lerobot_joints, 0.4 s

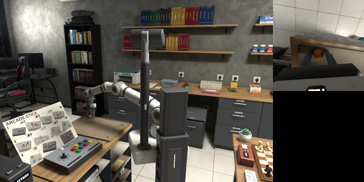R joints -43 68 43 0 68 63, 607 508 822, 1 0 -100, -34 -94 -1, 47. Torso joints 459. Base. Camera -1149 393 1533, 95 -17 -27, -18 -98 0
{"j1.pos": -42.9, "j2.pos": 68.2, "j3.pos": 42.9, "j4.pos": -0.2, "j5.pos": 68.3, "j6.pos": 62.7, "grip.pos": 42, "t1.pos": 459.5, "forward.pos": 0.0, "left.pos": 0.0, "turn_left.pos": 0.0}

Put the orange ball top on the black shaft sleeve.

{"j1.pos": -42.9, "j2.pos": 68.1, "j3.pos": 43.2, "j4.pos": -0.1, "j5.pos": 68.0, "j6.pos": 62.6, "grip.pos": 3, "t1.pos": 459.4, "forward.pos": 0.2, "left.pos": 0.0, "turn_left.pos": 0.0}
